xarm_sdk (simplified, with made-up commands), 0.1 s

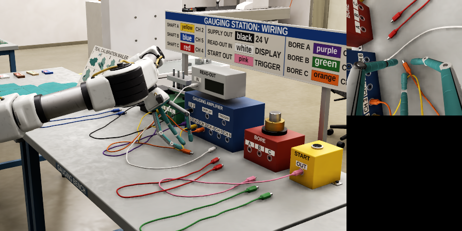R 712 -104 894, 44 -35 -83, -66 50 -56, 35, tips 0 -24 199, 21 12 199, -20 12 199. Base. Camera 61 -1521 1447, 38 88 -28, 92 -40 -1
arm.set_servo_cartesian([712.4, -103.8, 894.0, -145.7, -0.2, -127.6])
arm.set_gripper_position(171)
arm.move_thumb(0.0, -24.0, 199.1)
arm.move_index(21.3, 12.2, 199.0)
arm.move_middle(-20.2, 11.7, 199.2)
base.move(0.0, 0.0, 0.0)

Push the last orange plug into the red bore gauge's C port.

arm.set_servo_cartesian([718.9, -97.9, 872.7, -145.4, 0.1, -136.1])
arm.set_gripper_position(136)
arm.move_thumb(0.0, -20.8, 199.1)
arm.move_index(19.0, 10.7, 199.0)
arm.move_middle(-16.2, 9.7, 199.2)
base.move(0.0, -0.2, 0.0)
